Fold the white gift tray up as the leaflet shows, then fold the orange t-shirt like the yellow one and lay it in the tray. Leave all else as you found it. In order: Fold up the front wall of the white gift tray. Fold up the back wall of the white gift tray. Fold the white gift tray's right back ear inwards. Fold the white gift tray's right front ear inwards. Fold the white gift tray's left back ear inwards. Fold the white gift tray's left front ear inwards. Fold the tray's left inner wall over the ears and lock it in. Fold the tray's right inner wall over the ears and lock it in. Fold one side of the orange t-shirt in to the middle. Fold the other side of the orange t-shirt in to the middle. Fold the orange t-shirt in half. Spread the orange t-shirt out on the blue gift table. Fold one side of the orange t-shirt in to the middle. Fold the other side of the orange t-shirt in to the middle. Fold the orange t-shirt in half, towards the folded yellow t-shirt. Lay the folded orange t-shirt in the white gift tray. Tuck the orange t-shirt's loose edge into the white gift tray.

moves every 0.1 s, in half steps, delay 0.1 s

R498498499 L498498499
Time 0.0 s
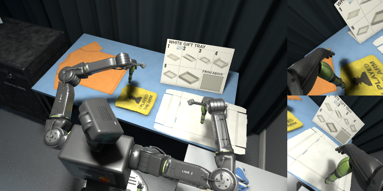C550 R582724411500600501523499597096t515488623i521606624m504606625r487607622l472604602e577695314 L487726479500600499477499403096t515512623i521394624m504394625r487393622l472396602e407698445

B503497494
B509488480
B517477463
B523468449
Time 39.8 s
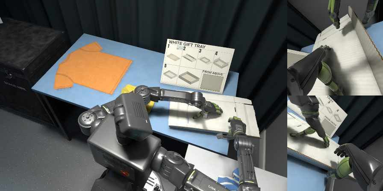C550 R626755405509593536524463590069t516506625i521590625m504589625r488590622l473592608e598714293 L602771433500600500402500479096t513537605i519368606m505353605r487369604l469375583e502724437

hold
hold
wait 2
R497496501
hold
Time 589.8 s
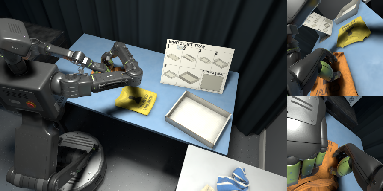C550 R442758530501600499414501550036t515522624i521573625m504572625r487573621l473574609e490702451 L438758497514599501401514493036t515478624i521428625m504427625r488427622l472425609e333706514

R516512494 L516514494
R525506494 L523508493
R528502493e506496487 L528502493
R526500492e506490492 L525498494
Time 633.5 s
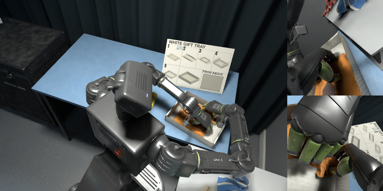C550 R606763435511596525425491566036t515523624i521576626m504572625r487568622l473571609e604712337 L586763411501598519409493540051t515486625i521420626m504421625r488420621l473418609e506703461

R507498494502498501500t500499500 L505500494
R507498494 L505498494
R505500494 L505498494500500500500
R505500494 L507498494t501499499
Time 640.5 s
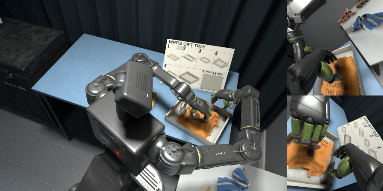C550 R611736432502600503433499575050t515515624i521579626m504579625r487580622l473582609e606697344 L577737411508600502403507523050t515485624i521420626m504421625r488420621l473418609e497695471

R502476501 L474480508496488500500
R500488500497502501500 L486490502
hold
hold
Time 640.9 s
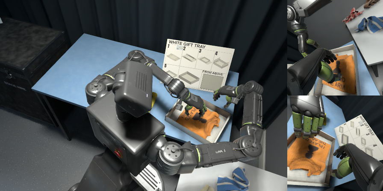C550 R612730432500600500436500577050t515515624i521579626m504579625r487580622l473582609e606694346 L572733413508600499401508513050t515485624i521420626m504421625r488420621l473418609e493693474

hold
R496498503502504501500t500488500i500511500m500511500r500512500l500508500 L498498504499496502500t500512500i500488500m500488500r500488500l500490499
R497500505504508502500t500477500i500523500m500523500r500522500l500517496 L498500510499492502500t500520500i500483500m500480500r500480500l500483496
R500502509507512503500t500476499i500524499m500523500r500520500l500517494 L499504517500486500500i500484500
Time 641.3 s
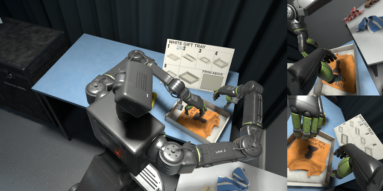C550 R612730433499600501438499579063t515508625i521586626m504586625r487587622l473588609e606694346 L572733413507600499401507511063t515492624i521414626m504414626r488414622l472411609e493693474

R501504512511518505500m500516500 L498508523502482501500t500510500i500491500l500493497
R503506512511520505500r500507499l499507496 L499512526502478501500
R501510512511520505500 L501512527500476500500
R501512512511522505500 L501514527499476502500i500500499
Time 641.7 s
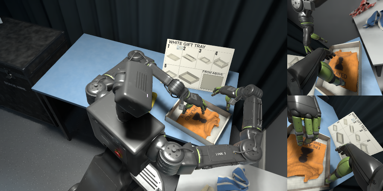C550 R613732436496600508449491586096t515489623i521604625m504606626r487605622l473600605e607697343 L572735418506600501400506497090t515506624i521401626m504401625r488401622l472401605e492694474

R499514511510522507500l499504498 L501514527499476502500
R500514509509520504500r500501500 L500514524500476500500
R499518506509518504500 L500516524500476500500
R499520506510518502500 L500518524499476502500
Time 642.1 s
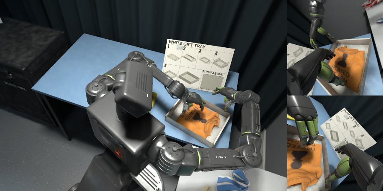C550 R614736438494599516464483592096t515488623i521604625m504606626r487607621l472604603e607700339 L573739424505600501403505478090t515506624i521401625m504401625r488401621l472401605e492696474

R500520504508520502500e499506478 L500518524499476502500
R497520501508518502500 L499518522501476503500
R498520499508518502500 L501520521502476501500
R498526499506518501500 L501522521499476502500
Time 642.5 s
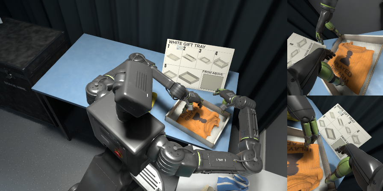C550 R614741439495597523477476594096t515488623i521604625m504606626r487607621l472604602e607702334 L573743429503600502408504461090t515506624i521401625m504401625r488401621l472401605e493698473

R501528498506516501500 L500522520499476502500
R504532497506516501500 L500524520499476502500
R506534496506516501500 L500526518499476502500
R507536494504516500500 L500526518499476502500
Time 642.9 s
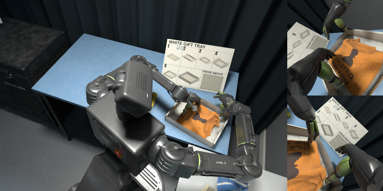C550 R615748439497596528490472595096t515488623i521604625m504606626r487607621l472604602e606705330 L574749434501600501417502444090t515506624i521401625m504401625r488401621l472401605e495701472

R507536494504514500500 L499526515499480502500
R504526497503510499500 L499520511499486502500
R501516498500506500500 L499512506500490500500
R500504500
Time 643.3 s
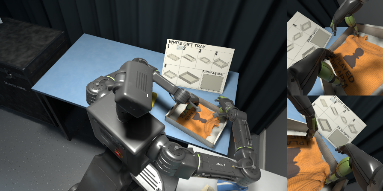C550 R617755438500595531499469595096t515488623i521604625m504606626r487607621l472604602e605708327 L574754436500600500425500434090t515506624i521401625m504401625r488401621l472401605e496704470

L497500501500498500500
L496498500
hold
hold
hold
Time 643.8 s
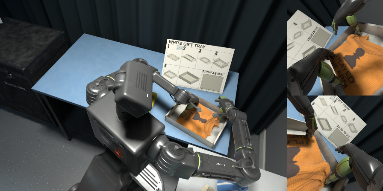C550 R618755438500595530499470595096t515488623i521604625m504606626r487607621l472604602e605709328 L574755437500600501426500432090t515506624i521401625m504401625r488401621l472401605e496704470

hold
R497496501
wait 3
R497498501 L498500499
R497502501 L498504499
R500506500 L497510501501500498500
R502508501 L497514501
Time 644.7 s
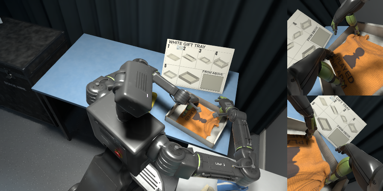C550 R618756439500595530499470595096t515488623i521604625m504606626r487607621l472604602e605709328 L574756437500600501426500432090t515506624i521401625m504401625r488401621l472401605e497704470

R503508504 L498514499501500498500
R503508504 L498514499
R502506501 L496510500
R500502500 L496506500501500498500
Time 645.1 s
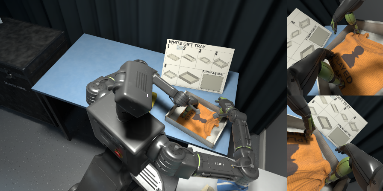C550 R619758439499595530499470595096t515488623i521604625m504606626r487607621l472604602e605710329 L574759437501600501426501432090t515506624i521401625m504401625r488401621l472401605e496706469

hold
hold
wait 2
R497500501
R497502501
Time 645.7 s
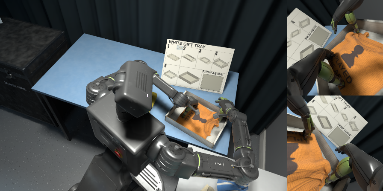C550 R619759439500595530499470595096t515488623i521604625m504606626r487607621l472604602e604711329 L574760437501600502426502432090t515506624i521401625m504401625r488401621l472401605e496707469

R496504498
R496502498
R498502499 L498498499
R497502501
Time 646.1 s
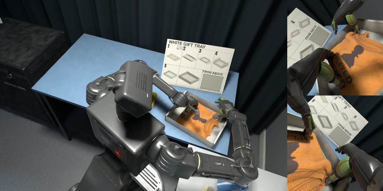C550 R619760439500595530499470595096t515488623i521604625m504606626r487607621l472604602e604711329 L574760437501600502426502432090t515506624i521401625m504401625r488401621l472401605e496707469

R496504500
hold
R497502501
R497502501
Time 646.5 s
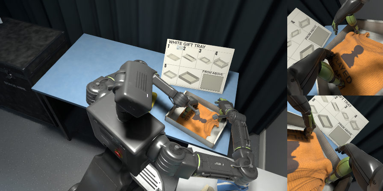C550 R619761439500595530499470595096t515488623i521604625m504606626r487607621l472604602e604712329 L574760437501600502426502432090t515506624i521401625m504401625r488401621l472401605e496707469

R496502498
R496502498
Rt500499500
hold
Rt501499500
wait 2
L497500501
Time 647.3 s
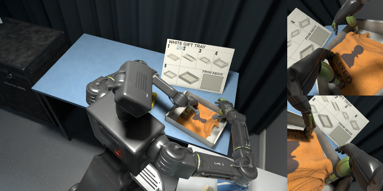C550 R619761439500595530499470595096t515488623i521604625m504606626r487607621l472604602e604712330 L574760437501600502426502432090t515506624i521401625m504401625r488401621l472401605e496707469

L497502501
R496504500 L497502501
L498502499
R496502498 L498502499
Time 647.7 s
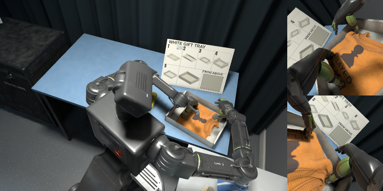C550 R619761439500595530499470595096t515488623i521604625m504606626r487607621l472604602e604712330 L574760437501600502426502432090t515506624i521401625m504401625r488401621l472401605e496707469

Rt501499500 L497502501
L497502501
hold
L498502499
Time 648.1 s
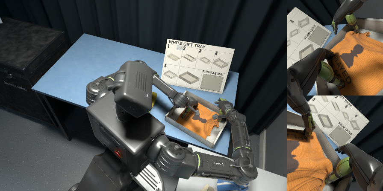C550 R619761439500595530499470595096t515488623i521604625m504606626r487607621l472604602e604712330 L574761437501600502426502432090t515506624i521401625m504401625r488401621l472401605e496707469

L498502499
hold
L497500501
L497502501
